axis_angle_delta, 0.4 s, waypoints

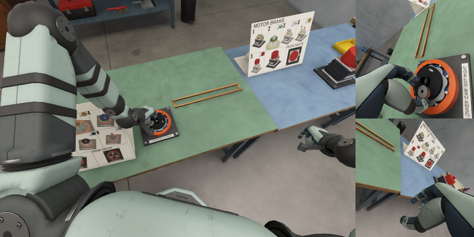R 420 -382 172, 1 0 -100, 98 -18 1, 20, tips 12 16 104, 13 62 105, 5 36 62, -8 34 55. L 433 205 87, 0 0 -100, -99 17 0, 38, tips 13 -14 104, 20 -64 105, 5 -65 105, -8 -34 55. Base. Head 12 60. Camera 119 13 718, 49 10 -87, 21 -98 0

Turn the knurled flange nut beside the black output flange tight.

right position: 0.0 0.0 0.0; gripper: 2.1; thumb: 0.0 0.0 0.0; index: 0.0 -0.1 0.0; middle: 0.0 0.0 0.0; ring: 0.0 0.0 0.0
left position: 0.0 -0.1 -1.3; rotation: -0.81 0.58 -0.09 0.1; gripper: 3.8; thumb: 0.1 -0.1 0.0; index: 0.0 0.0 0.0; middle: 0.0 0.0 0.0; ring: 0.0 0.0 0.0
base: 0.0 0.0 0.0
head: -0.1 0.0
